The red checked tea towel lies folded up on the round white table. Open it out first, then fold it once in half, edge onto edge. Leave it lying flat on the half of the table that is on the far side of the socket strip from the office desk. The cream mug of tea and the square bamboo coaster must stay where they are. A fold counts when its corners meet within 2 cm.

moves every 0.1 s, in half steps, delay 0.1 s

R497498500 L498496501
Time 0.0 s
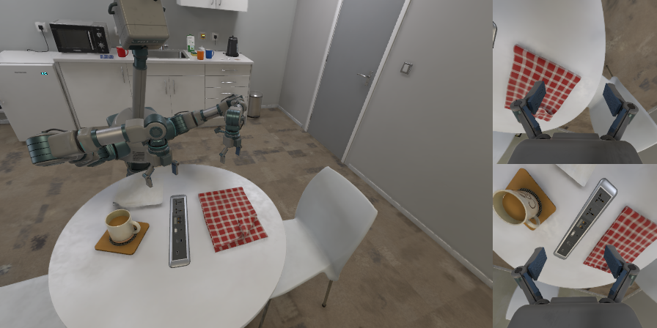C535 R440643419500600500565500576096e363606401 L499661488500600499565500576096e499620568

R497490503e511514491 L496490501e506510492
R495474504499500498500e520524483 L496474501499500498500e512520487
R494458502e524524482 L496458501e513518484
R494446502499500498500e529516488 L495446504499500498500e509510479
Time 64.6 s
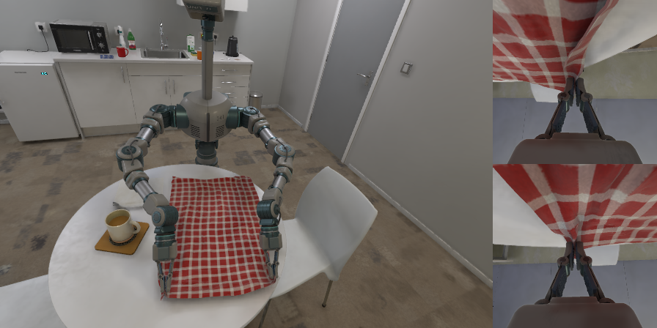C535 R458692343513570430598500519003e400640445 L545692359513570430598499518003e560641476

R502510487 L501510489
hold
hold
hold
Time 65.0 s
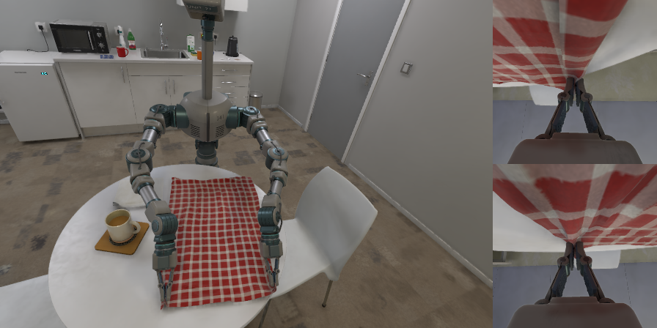C535 R459695340513571431598500519003e409643445 L545695356513571431598499518003e552644473

hold
hold
R500494506
R499494508 L498494507
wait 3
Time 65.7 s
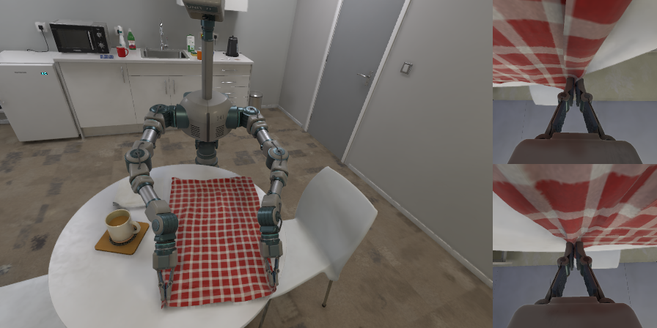C535 R459695340513571430598500519003e408643445 L545695356513571431598499518003e552644473

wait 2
R493496504500500500524 L505494506500500500523
R488494502500500500540 L509494508500500500540
R487492503500502500540 L509492508500500500540
R487484506501502502528 L508486509501500502536
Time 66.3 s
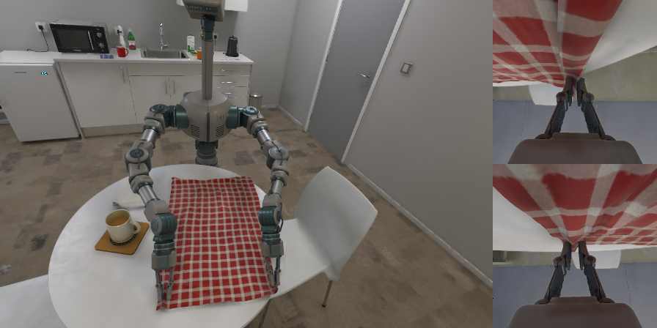C535 R458695340513571431598500519020e407643445 L546695357513571431598499518012e553644474

R489464512504500502500 L507464515504498502500
R491444521508500501500 L502444521508500501500e508466501
R487436540513504500500 L496438542511504501500
R481446558514510498500 L496446561516510500500
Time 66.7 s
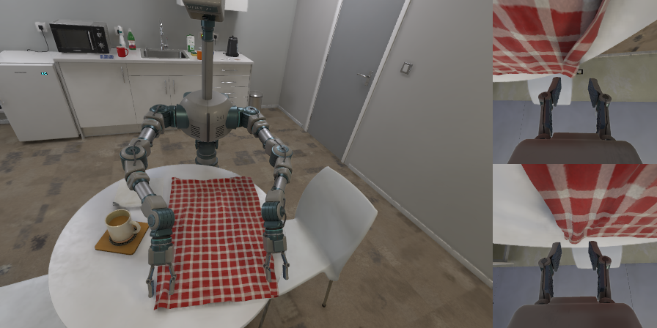C535 R455687342512574434598500517048e400637445 L548687360512574434598499518048e560637476

R482466560516526494500 L494468560519524494500
R486486551516542491497 L493488553521540490497
R486500551518548490500 L491502555522548489500
R484504561519548489496 L492506562522548489496
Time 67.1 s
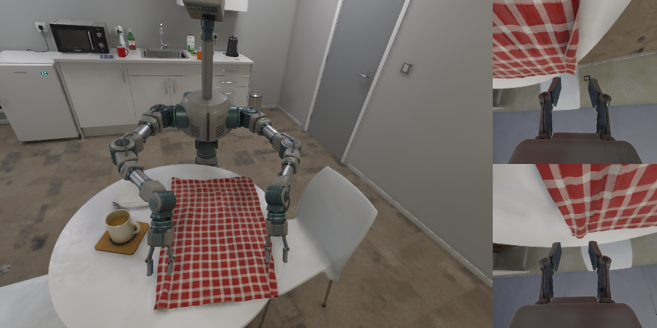C535 R452681353504580440600495499048e395633445 L547681370505581441600494500048e567634480

R480504569519548489500 L491506570524548488500
R480506572518550490500 L490506574522550486500e523494518
R481508574518550490500 L488508576521550488500e521492516
R481510574518550487500 L491508576524548488500
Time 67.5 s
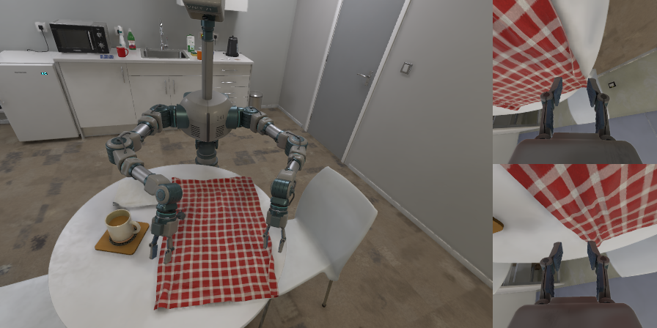C535 R448682366491587452592489463044e392632446 L545683385495589455592487463044e575633486

R480510575518550487497 L491508576524548488500
R480508575519550489500 L488508576524550488497
R481508574519550489500 L491508576524550488500
R481508574519550489500 L491508576524548488500
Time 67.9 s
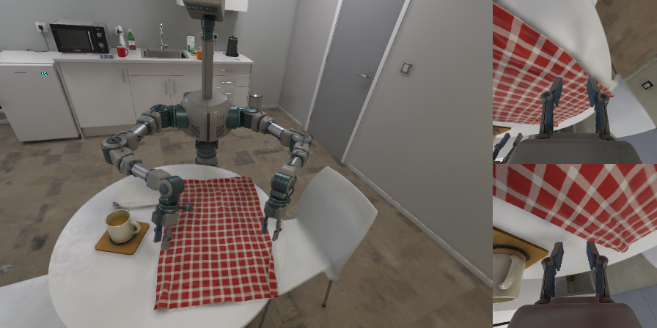C535 R444685382485593468571488431041e387633446 L543685401491596472571487431041e580631490

R482508575519550489500 L491508576522548486500e505494506
R483508572518548490500 L490506574521548488500e504492505
R483508570518546490497 L490506569521544488500e501496502
R486508561515540490500 L494506560519540489497e499500498
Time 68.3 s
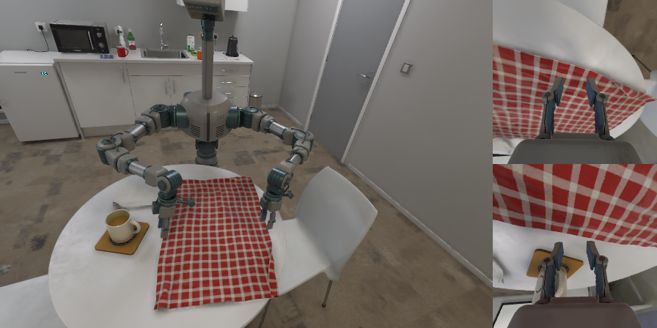C535 R441687398484598486541493409041e381635448 L542687417494599490541494409041e583630493

R489506543512530492500 L495504544515530493500
R492502528507520496500 L496500529510518497500
R496498517504510499500 L497500515506508498500
R500498506
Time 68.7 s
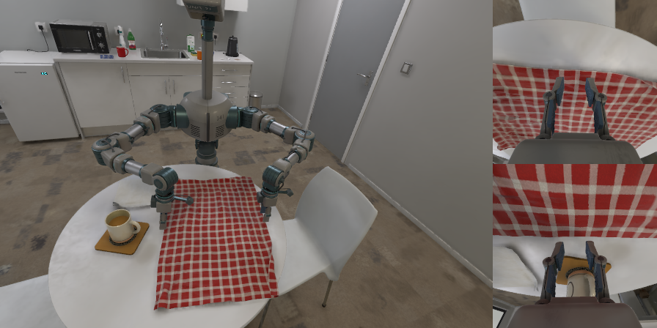C535 R438688407488599497519499402038e376637450 L541688426499600501520501402038e584629494

L498498501
hold
hold
hold
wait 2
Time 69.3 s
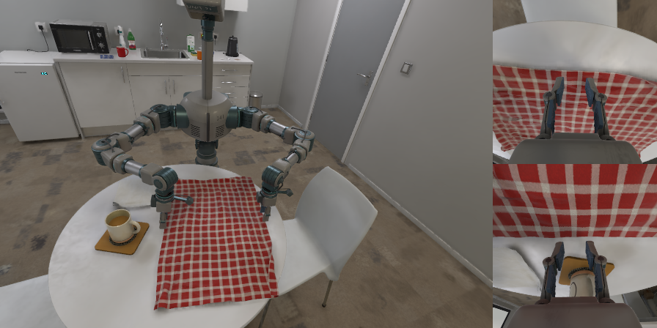C535 R438688408488599498518500402038e376637450 L541688427500600502519502402038e584629494

R500498500 L500498500
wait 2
L498498501
hold
R500498503 L498498501
R505508509 L496506498
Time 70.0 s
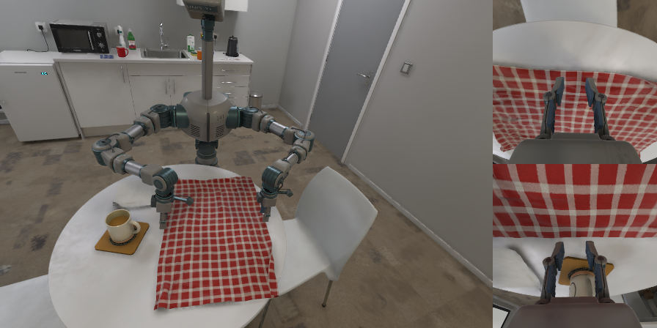C535 R439688407488599498518500402038e376637450 L541689426500600502519502402038e583630494

R511516517 L492516494500502500500
R514520517499500498500 L494520492
R512518514 L496520495
R505516509 L497518500497500500500
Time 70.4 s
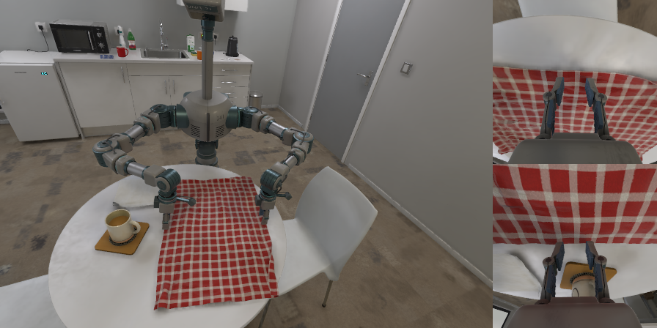C535 R441692410488599498518500402038e377639450 L540692425499600503518503402038e582631492

R501516504 L498516501
R500516503 L498516501
R498516501 L498516501
L500508503
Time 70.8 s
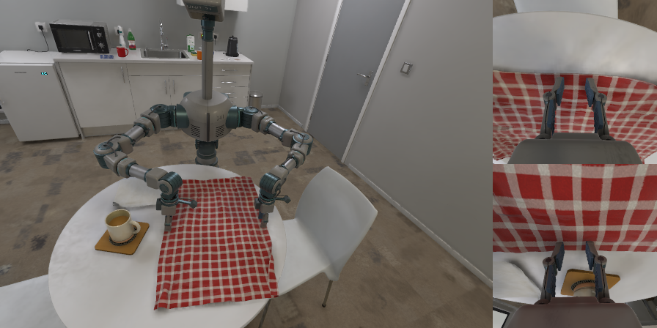C535 R442696411488599497518500402038e377641450 L539697424499600502518502402038e582634492

R498510501
hold
hold
R498506501 L498506501500500500500
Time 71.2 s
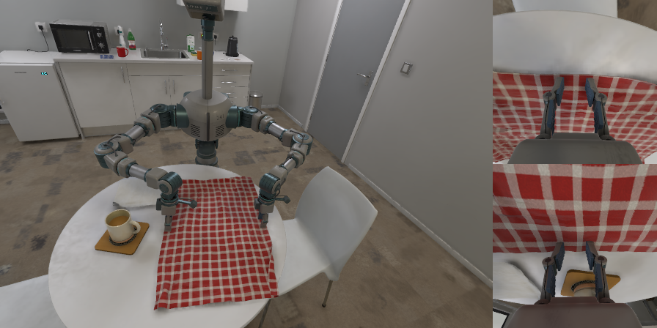C535 R442696411489599497518499402039e377641450 L539697425500600500518500402038e582634492

R498502501
L498504501500500500500
hold
hold
